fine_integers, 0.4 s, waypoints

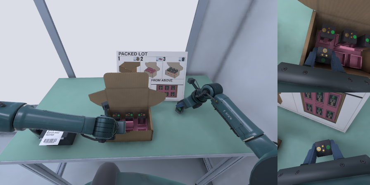R 526 -353 57, 48 21 -85, 39 -92 0, 38. L 448 21 64, 52 -9 -85, -19 -98 -1, 38. Base. Camera 112 -18 571, 73 -16 -67, -21 -98 0
52575,-35274,5705,-28603,-5826,-8151,3766,44765,2094,6425,29643,-2961,8484,3766,0,0,0

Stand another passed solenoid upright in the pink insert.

52558,-35273,8008,-28620,-5825,-8186,2783,44848,2074,6431,29641,-2968,8507,5266,6,4,3
